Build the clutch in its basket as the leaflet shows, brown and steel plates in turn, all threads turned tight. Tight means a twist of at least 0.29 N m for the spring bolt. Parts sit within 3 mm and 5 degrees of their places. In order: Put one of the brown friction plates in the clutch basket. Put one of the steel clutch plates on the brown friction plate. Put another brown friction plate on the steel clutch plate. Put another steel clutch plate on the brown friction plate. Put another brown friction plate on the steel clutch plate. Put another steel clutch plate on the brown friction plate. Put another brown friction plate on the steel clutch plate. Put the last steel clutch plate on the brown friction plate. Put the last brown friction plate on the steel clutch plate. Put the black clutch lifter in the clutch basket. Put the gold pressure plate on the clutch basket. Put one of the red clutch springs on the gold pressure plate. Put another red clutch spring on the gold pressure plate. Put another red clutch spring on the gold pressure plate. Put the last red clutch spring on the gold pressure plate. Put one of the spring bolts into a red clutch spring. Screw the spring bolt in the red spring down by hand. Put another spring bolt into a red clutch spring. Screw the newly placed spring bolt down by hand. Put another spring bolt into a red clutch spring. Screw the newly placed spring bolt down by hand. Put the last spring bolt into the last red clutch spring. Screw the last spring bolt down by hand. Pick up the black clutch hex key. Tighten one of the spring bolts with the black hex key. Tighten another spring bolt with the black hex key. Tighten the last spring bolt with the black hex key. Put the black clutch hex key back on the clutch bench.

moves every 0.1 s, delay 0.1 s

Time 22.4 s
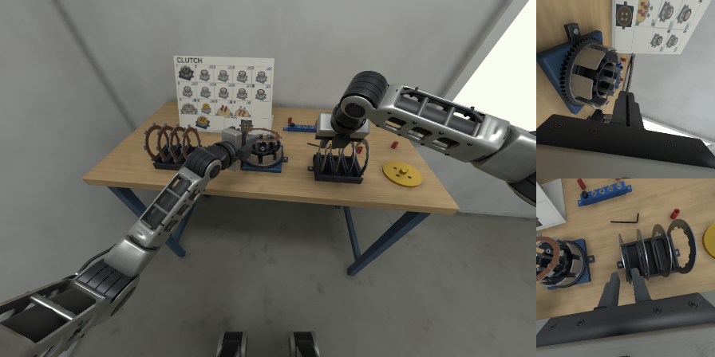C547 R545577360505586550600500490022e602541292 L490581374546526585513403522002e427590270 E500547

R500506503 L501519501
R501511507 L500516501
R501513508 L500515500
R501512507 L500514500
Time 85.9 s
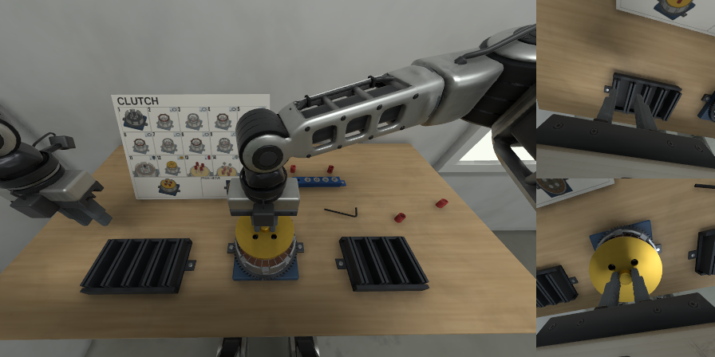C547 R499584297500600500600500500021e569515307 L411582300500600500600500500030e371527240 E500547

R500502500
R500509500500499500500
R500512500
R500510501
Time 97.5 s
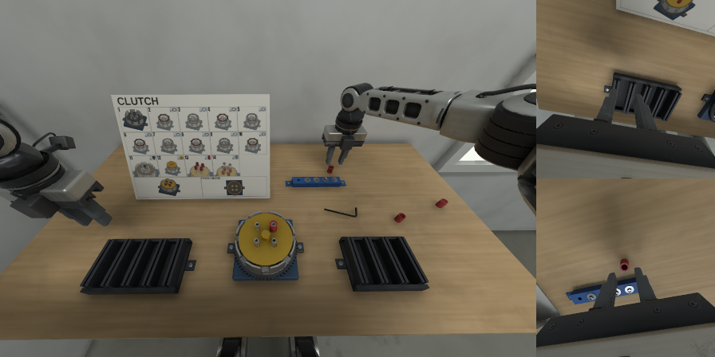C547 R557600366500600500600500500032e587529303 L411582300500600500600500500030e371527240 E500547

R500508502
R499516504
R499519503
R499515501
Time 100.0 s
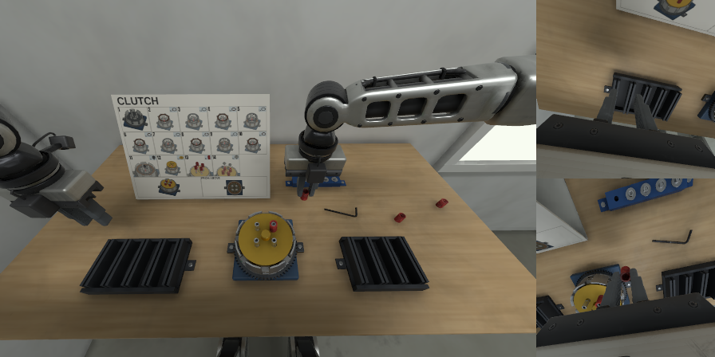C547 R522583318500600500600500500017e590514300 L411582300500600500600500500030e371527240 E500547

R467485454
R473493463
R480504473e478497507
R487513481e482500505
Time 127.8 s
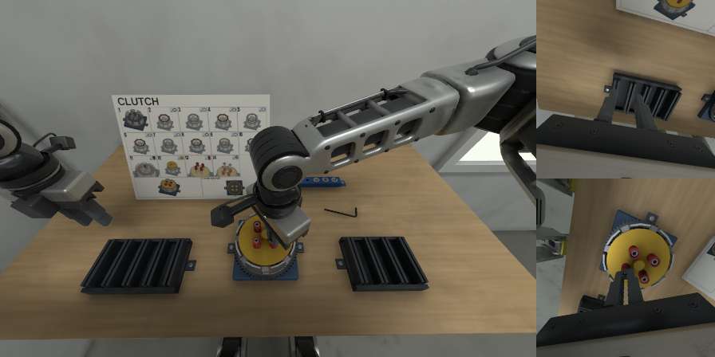C547 R504587293500600500450500587008e573516307 L411582300500600500600500500030e371527240 E500547

R500501500500558500500
R500501500500558500500
R500501500500558500500e500498500
R500501500500559500500
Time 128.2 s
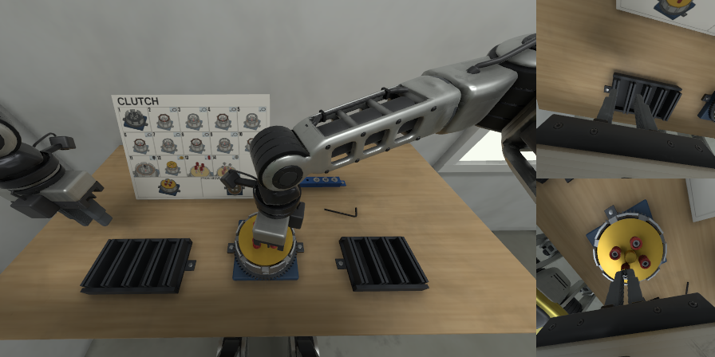C547 R504587293500600500533500594008e573516306 L411582300500600500600500500030e371527240 E500547

R500501500500559500500e498495499
R500501500500558500500
R500501500500558500500
R500501500500559500500
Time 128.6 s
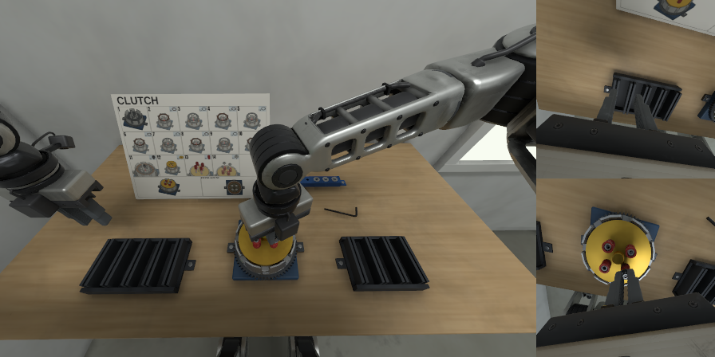C547 R504586293500600500593500536008e573514306 L411581300500600500600500500030e371527240 E500547

R500501500500559500500
R500501500500558500500e500497500
R500501500500558500500
R500501500501555500500
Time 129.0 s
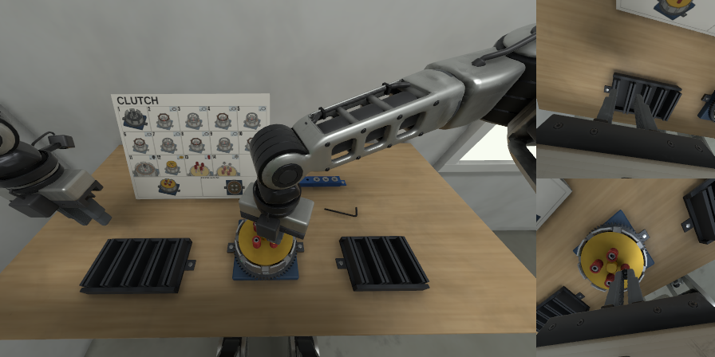C547 R504587293500600499583500444008e573513306 L411582300500600500600500500030e371527240 E500547

R500501500501535500500
R500501500500513500500
hold
hold
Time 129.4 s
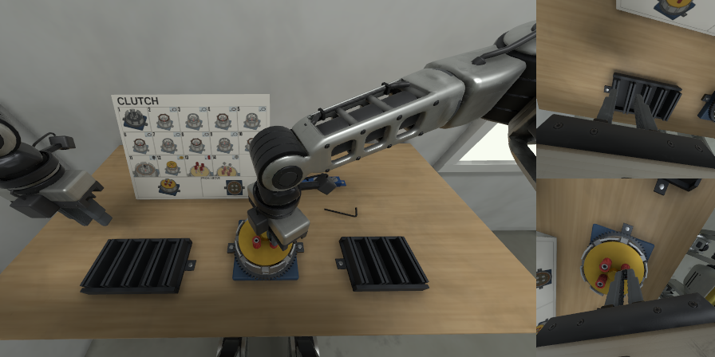C547 R504587293500600500552500415008e572513306 L411582300500600500600500500030e371527240 E500547

R500500500500474500510e501498500
R500498500500450500507
R500498500500440500500
R500498500500439500500
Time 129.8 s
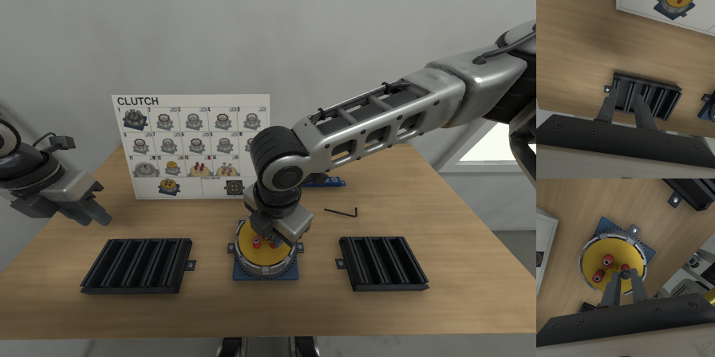C547 R504587293500600500585500447015e573513306 L411582300500600500600500500030e371527240 E500547

R500499500500439500500e501501500
R500500500500439500500
R500500500500439500500
R500500500500439500500
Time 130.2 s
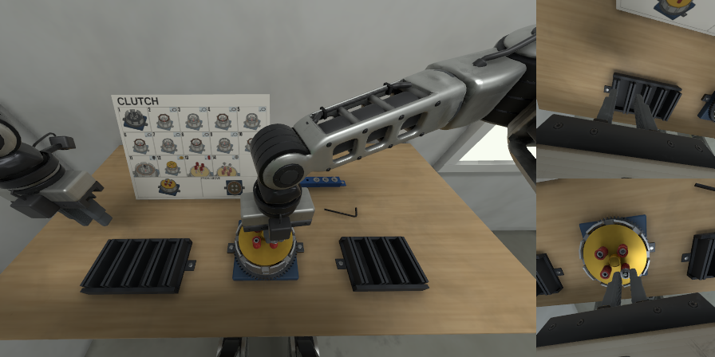C547 R504586293500600500597500523015e573514306 L411582300500600500600500500030e371527240 E500547

R500500500500439499500e501501501
R500500500500439499500
R500500501500439500500
R500500500500439500500e501501500
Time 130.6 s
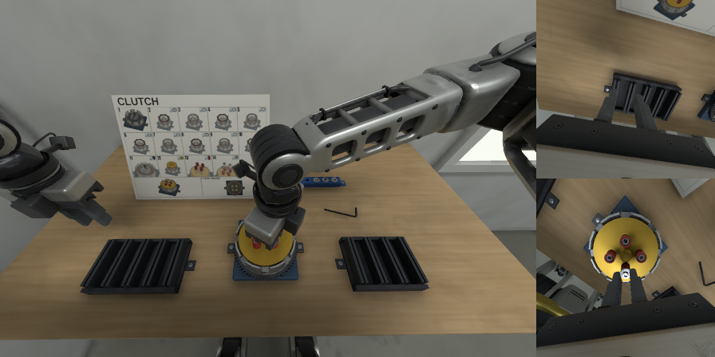C547 R504587293500600500533500595015e574516306 L411582300500600500600500500030e371527240 E500547

R500500500500439500500
R500500500500439500500
R500500500500439500500
R500500500500439500500e500499500
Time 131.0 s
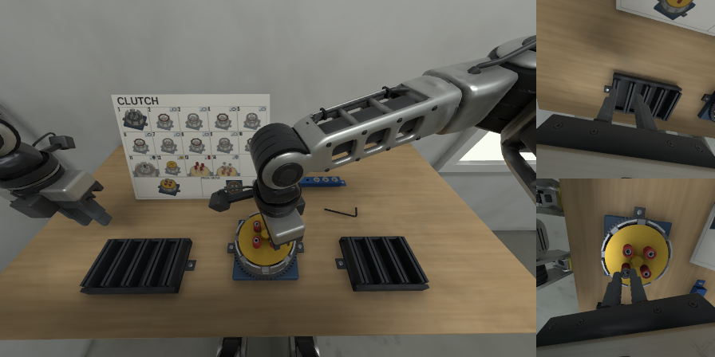C547 R504586293500600500456500590015e574517306 L411582300500600500600500500030e371527240 E500547

R500500500501439500500
R500500500501439500500
R500500500500439500500
R500500500500439499500e499499500
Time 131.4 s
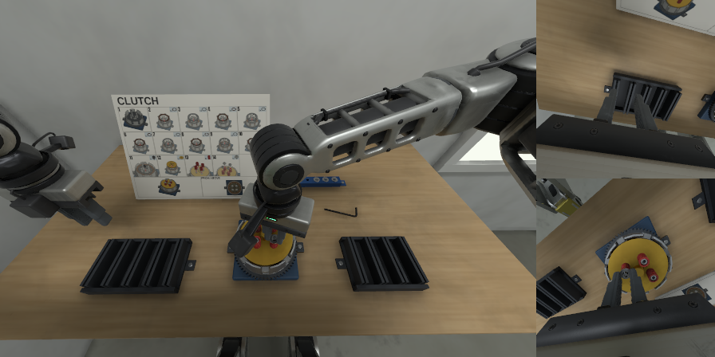C547 R504586293500600500402500522015e574517306 L411582300500600500600500500030e371527240 E500547

R500500500500439500500
R500501500500439500500
R501501500500440500500
R500502500500448500485e499499500
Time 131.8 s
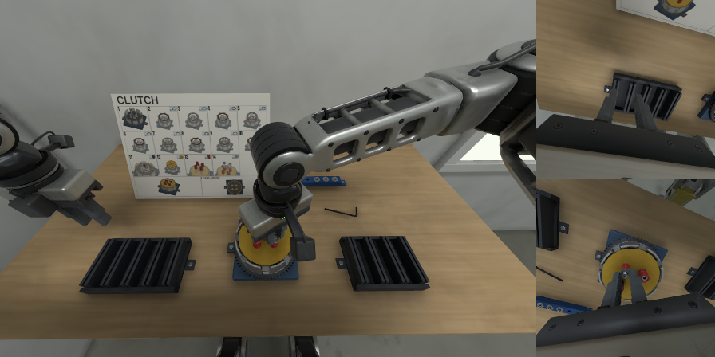C547 R504586293500600500422500437015e574517306 L411581300500600500600500500030e371527240 E500547

R499501500500489500500
R500501501500533500500
R500501501500556500500
R500501501500561500500
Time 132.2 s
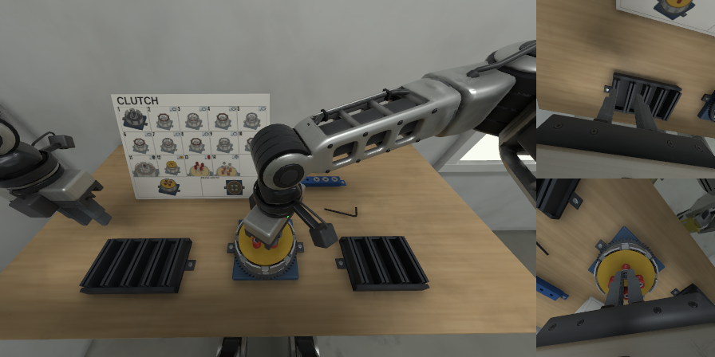C547 R504586293500600500428500430008e574518307 L411581300500600500600500500030e371527240 E500547

R500501501500562500500
R500501501500562500500e499497500
R500501501500562500500
R500501501500562500500
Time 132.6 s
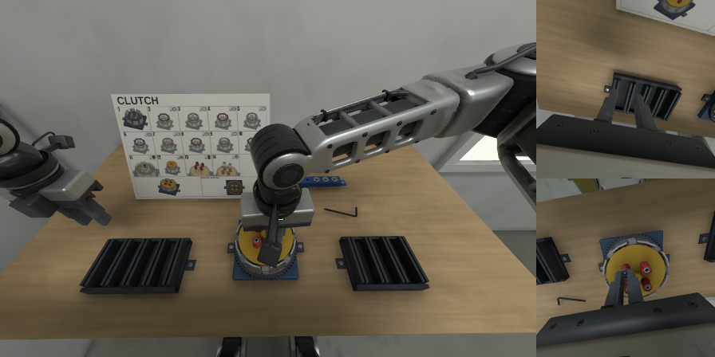C547 R504586293500600500400500502008e574518307 L411581300500600500600500500030e371527240 E500547

R500501501500561500500
R501501501500561500500e500498500
R501501501500561500500
R501501501500561500500
